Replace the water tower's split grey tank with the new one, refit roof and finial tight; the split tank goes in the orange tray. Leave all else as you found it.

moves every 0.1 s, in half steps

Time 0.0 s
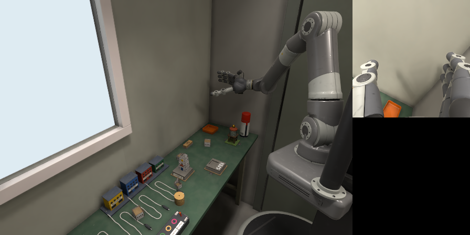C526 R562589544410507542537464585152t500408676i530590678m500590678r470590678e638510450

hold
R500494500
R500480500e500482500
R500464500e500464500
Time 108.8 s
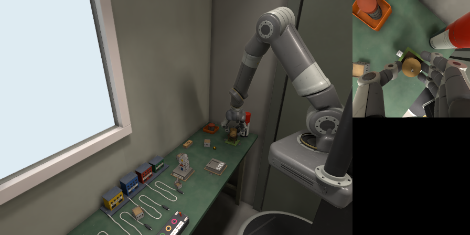C526 R585655517505596529600496496040t500467676i530529678m500531679r470529678e593507443

Rr500501500
hold
Rm500498499
Rt500501500m500499500r500499500
Rt500499500i500501500m500501500r500501500
Rt500497500i500503500m500502500r500502500
R500496500t500496500i500504500m500504500r500504500
R500478500t500495500i500505500m500505500r500505500
R500456500t500489500i500512500m500511500r500512500
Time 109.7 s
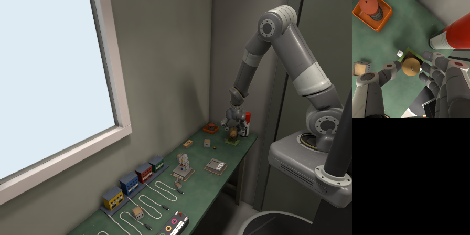C526 R585652517505596529600496496050t500463676i530534678m500536679r470533678e594506441

R495436506t500482499i500519500m500517499r500519500
R487426518500498500500t500481499i500519500m500518499r500519500
R471432541500494500500t500487500r500513500
R458448562503492500500t500493500m500506500
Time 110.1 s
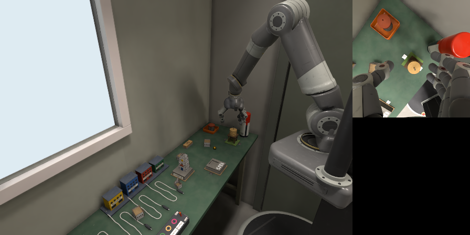C526 R581637523503595530600497499086t500445676i530554678m500554678r470553678e599501435

R447474575503492500500
R442492582503490500500
R440502586503488500500e472538558
R440508586502490501500
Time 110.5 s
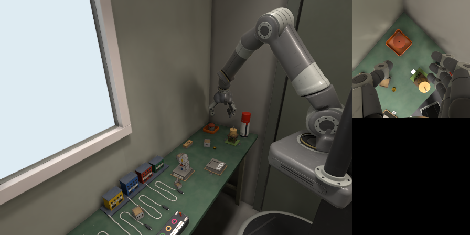C526 R568635541502595531600496507088t500443676i530555678m500555678r470554678e593507444

R446526580502490501500
R451548571504490501500
R463568553504492501500
R476578535
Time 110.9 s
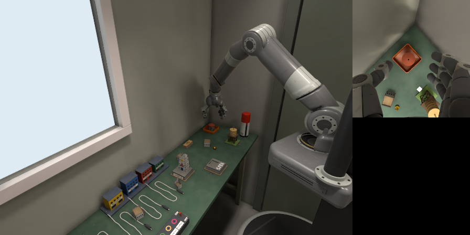C526 R558647555500595532599495513088t500443676i530555678m500555678r470554678e586520457

R489568517
R498548506
R500524500
hold
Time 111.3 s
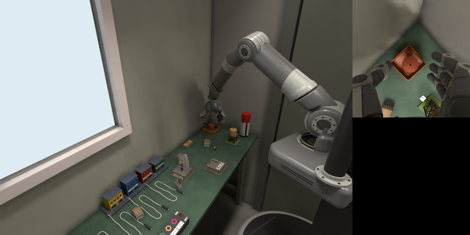C526 R557656557500595533599496513088t500443676i530555678m500555678r470554678e582527462

hold
hold
R500518500t500508500i500491500m500492500r500492500
R500538500t500512500i500488500m500488500r500488500
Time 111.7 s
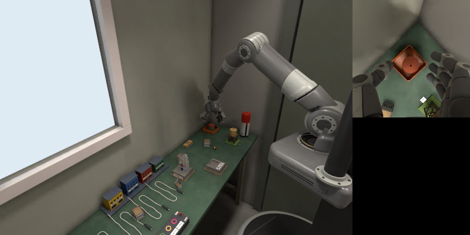C526 R557658557500594533599496513081t500447676i530551678m500551678r470550678e582527463

R500542500t500512500i500488500m500488500r500488500
R500532500t500512500i500488500m500488500r500488500
R501516498t500512500i500488500m500488500r500488500
Rt500503500i500499500m500498500r500498500
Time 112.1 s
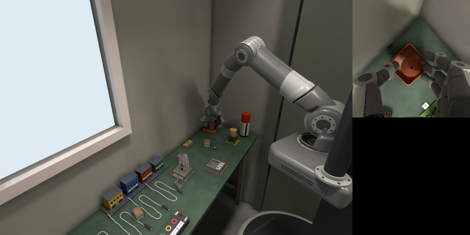C526 R557664557500594533599496513056t500459676i530538678m500538678r470538678e580531465

Rt500513497i500494499m500493499r500493499
Rt500524493i500487497m500487497r500487497
Rt500532489i500482496m500482496r500482496
Rt500499501i500501501m500498500r500501501
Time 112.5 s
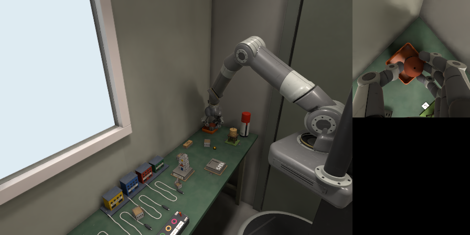C526 R557664556500594533599496513043t500473673i530523675m500539679r470523675e580531465

Rt500501501i500504502m500492499r500504502
Rm500489498
Rt500501500i500502500m500493499
R500498500t500502500i500501500m500492499
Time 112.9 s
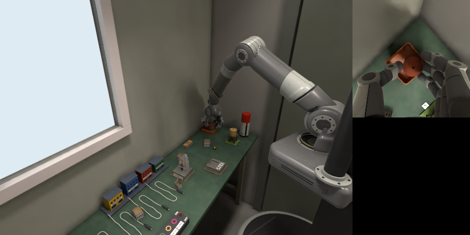C526 R557664556500594533599496513045t500469675i530530677m500536678r470529678e580531465

R500482500t500501500m500493499
R501460498t500501500m500494499
R505436494t500501500i500501500r500501500
R509422489500502500500m500495499
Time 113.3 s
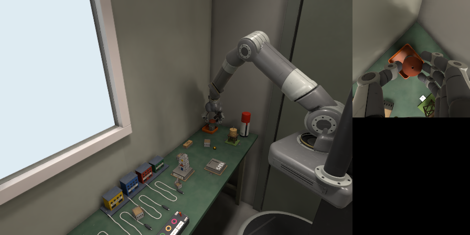C526 R558653556499594533599496513045t500467676i530530677m500535678r470529678e582526462

R515418476499506502500t500501500
R524422465500510500500m500496500
R534434450498512499500i500501501
R543450437498516499500
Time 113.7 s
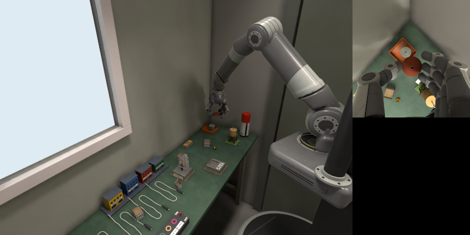C526 R564638547501594533600497505045t500466676i530531678m500535679r470530678e588514451

R552470426498520499500r500501500e528452440
R557486420498520499500
R560496417498520499500
R558502416500522497500
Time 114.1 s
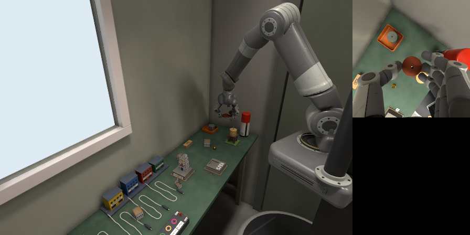C526 R577634529506594532599497490045t500466676i530532678m500535679r470530678e594504437

R555514423500520497500m500497499
R547530435498518499500
R529540459498512499500
R513538482
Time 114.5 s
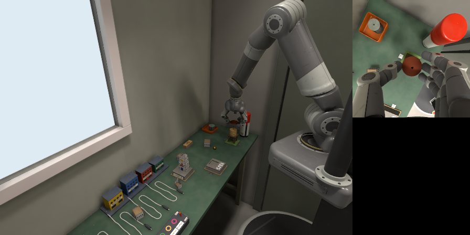C526 R585641517510594531598497479045t500466676i530532678m500535679r470530678e594502430

R502526494
hold
hold
hold
R500508500
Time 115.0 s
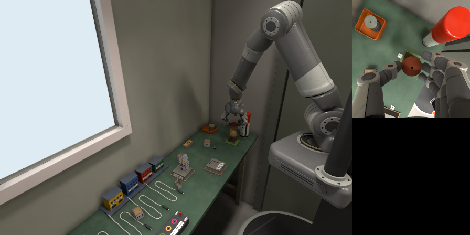C526 R585643517510594531598496479045t500466676i530532678m500535678r470530678e592504432

R497518500
R496526499
R498528499
R501526498
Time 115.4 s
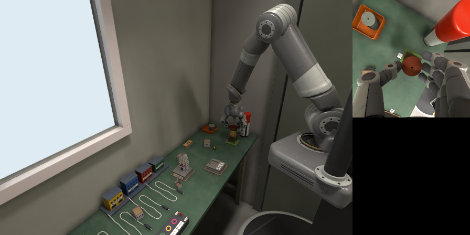C526 R585648517511594531598496479045t500466676i530532678m500535678r470530678e589506434

R501524498
R500514500
R500504500
hold
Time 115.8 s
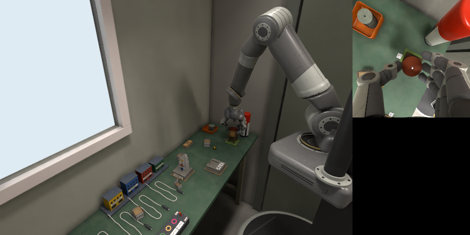C526 R585651516510594531598496479045t500466676i530532678m500535678r470530678e588508436

hold
Rt500501500i500501500r500501500
Rt500492503i500513503m500506502r500514504
Rt500475506i500539504m500521504r500543503
Rt500453503i500573490m500544502r500567494
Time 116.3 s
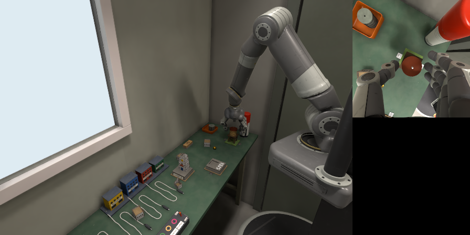C526 R585652516510595531598496479073t500452681i530558683m500548682r470559683e588508436

Rt500451498i500569482m500546498r500568482
Rt500466495i500544481m500530496r500545481
Rt500481494i500517490m500516496r500522487
Rt500492497i500513490r500513491
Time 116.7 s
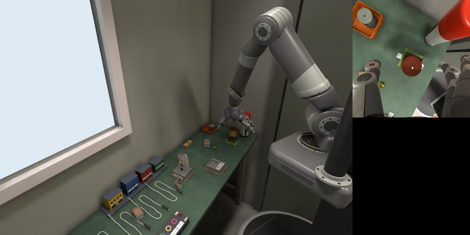C526 R585652516510595531598496479152t500412678i530617664m500588679r470616664e588508436

Rt500494498i500510492r500509493
R500496500t500501499m500496500r500506495
R500478500t500511499m500488500
R497458497499498502500
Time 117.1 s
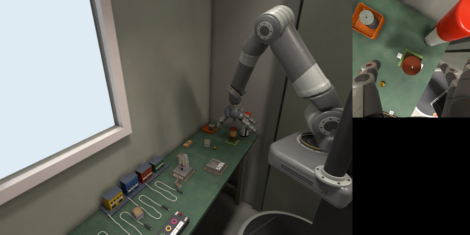C526 R585648516510595531598496479142t500416677i530625657m500581679r470621660e589507435

R482446490496490502500t500509499m500490499
R467448483490480502500t500507499m500490499
R454468477485474503500t500507500m500489500
R450490473483470501500t500507500m500488500
